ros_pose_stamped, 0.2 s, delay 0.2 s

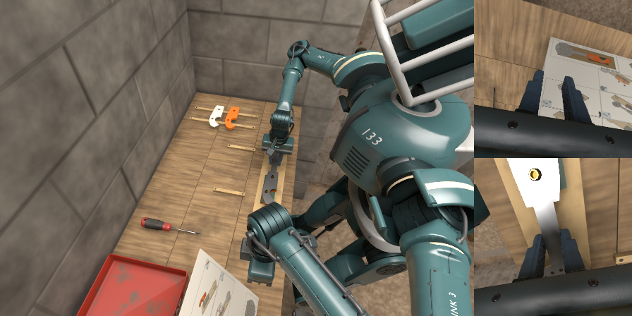R 265 -224 44, -1 1 -100, 98 -18 -1, 22. L 350 270 241, 1 0 -100, 15 99 0, 26. Base. Camera 399 502 878, 1 -66 -75, -100 -3 1
right_pose: {position: {x: 0.2647, y: -0.2237, z: 0.0444}, orientation: {x: -0.769, y: -0.639, z: 0.000, w: 0.009}}
right_gripper: {position: 0.0216}
left_pose: {position: {x: 0.3503, y: 0.2698, z: 0.2406}, orientation: {x: 0.075, y: 0.997, z: 0.002, w: 0.006}}
left_gripper: {position: 0.0259}
base: {forward: 0.0000, left: 0.0000, turn_left: 0.000}

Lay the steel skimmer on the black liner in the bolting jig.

right_pose: {position: {x: 0.2613, y: -0.2239, z: 0.0442}, orientation: {x: -0.771, y: -0.637, z: 0.001, w: 0.006}}
right_gripper: {position: 0.0097}
left_pose: {position: {x: 0.3504, y: 0.2699, z: 0.2405}, orientation: {x: 0.075, y: 0.997, z: 0.002, w: 0.006}}
